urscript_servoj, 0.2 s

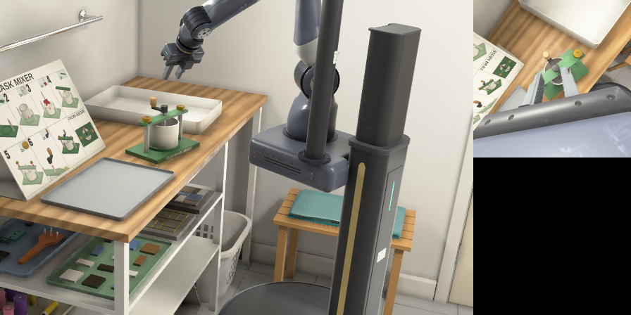R joints -48 18 106 134 -47 93, 420 224 257, 58 -15 -80, -26 -97 0, 32. Torso joints 538. Base. Camera -926 1540 769, 59 -72 -38, -76 -65 7
servoj([-0.8402, 0.3119, 1.8529, 2.3324, -0.8287, 1.6229])
rq_move(180)
set_torso([0.538])
set_base([0.000, 0.000, 0.0000])

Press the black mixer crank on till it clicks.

servoj([-0.8430, 0.3065, 1.8514, 2.3377, -0.8354, 1.6188])
set_base([0.000, 0.000, -0.0002])
